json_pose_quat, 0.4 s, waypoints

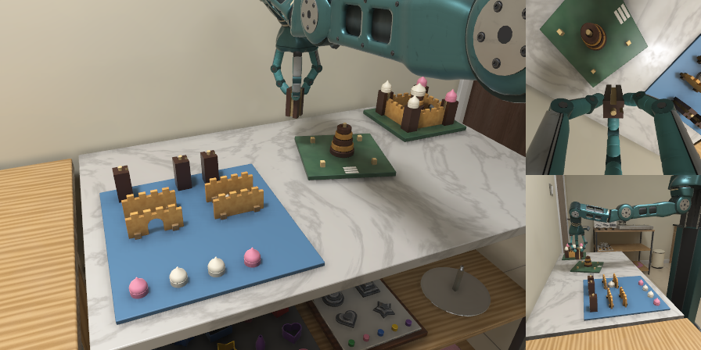R 651 -225 165, -1 1 -100, 15 99 0, 29, tips 0 -24 152, 21 12 152, -18 10 152. Base. Camera -66 398 514, 69 -51 -52, -60 -80 0
{"arm": {"position": [0.651, -0.225, 0.165], "rotation": [0.006, -0.073, -0.997, -0.003], "gripper": 0.029, "thumb": [0.000, -0.024, 0.152], "index": [0.021, 0.012, 0.152], "middle": [-0.018, 0.010, 0.152]}, "base": [0.000, 0.000, 0.000]}

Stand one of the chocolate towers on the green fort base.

{"arm": {"position": [0.652, -0.274, 0.142], "rotation": [0.003, 0.181, -0.983, -0.002], "gripper": 0.015, "thumb": [0.000, -0.015, 0.149], "index": [0.012, 0.003, 0.147], "middle": [-0.013, 0.006, 0.149]}, "base": [0.000, 0.000, -0.001]}
